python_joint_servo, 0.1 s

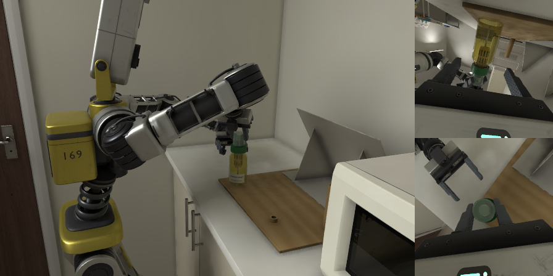R joints 121 24 -111 105 -87 49 41, 482 15 1102, 42 37 -83, 67 -74 0, 41. L joints 84 30 -115 49 7 88 -114, 510 105 1020, -31 -94 -14, 95 -31 0, 92. Torso joints 444. Base. Camera -68 -926 1428, 39 87 -30, 91 -41 1
right.servo_j([2.107, 0.420, -1.940, 1.833, -1.516, 0.850, 0.721])
right.gripper.move(0.041)
left.servo_j([1.473, 0.531, -2.009, 0.858, 0.129, 1.536, -1.991])
left.gripper.move(0.092)
torso.move(0.444)
base.move(0.000, 0.000, 0.000)

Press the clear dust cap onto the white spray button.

right.servo_j([2.090, 0.417, -1.953, 1.838, -1.543, 0.834, 0.737])
right.gripper.move(0.030)
left.servo_j([1.470, 0.526, -2.009, 0.847, 0.130, 1.542, -1.990])
